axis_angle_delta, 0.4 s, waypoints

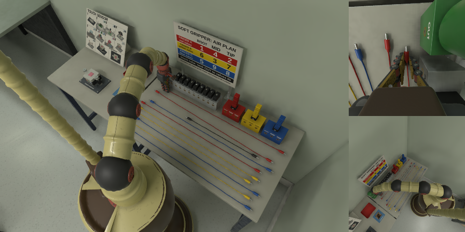R 556 547 862, 0 0 -100, 95 31 0, 12. Base. Camera 109 -364 2135, 24 47 -85, 81 -57 -9

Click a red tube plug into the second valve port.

position: -0.7 -0.4 4.5; rotation: 0.00 0.00 -1.00 9.7; gripper: 0.0
